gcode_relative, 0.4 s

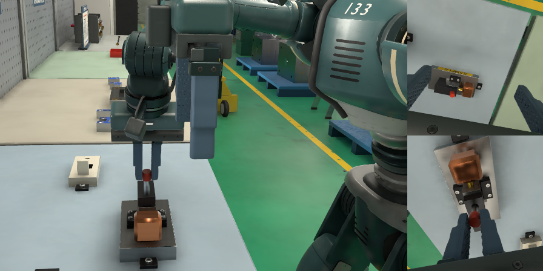R 452 44 127, 0 -26 -97, 100 -1 0, 15. L 421 351 293, 0 0 -100, 0 100 0, 110. Base. Camera 486 802 423, -16 -94 -29, -99 16 3

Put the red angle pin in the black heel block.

T1 G91 G1 X0.4 Y-3.0 Z-9.5 A0.0 B0.0 C0.0 S0.0
